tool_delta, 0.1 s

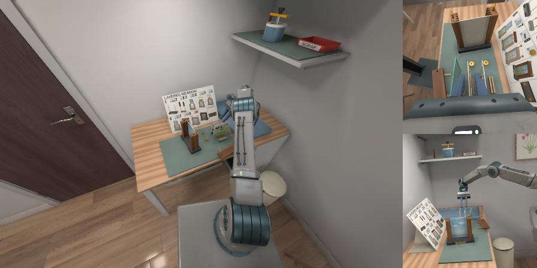R 147 619 697, -59 77 -26, -40 0 92, 24. Camera 811, 0 74 67, 100 0 0

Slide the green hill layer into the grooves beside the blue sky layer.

R496499504500500500500
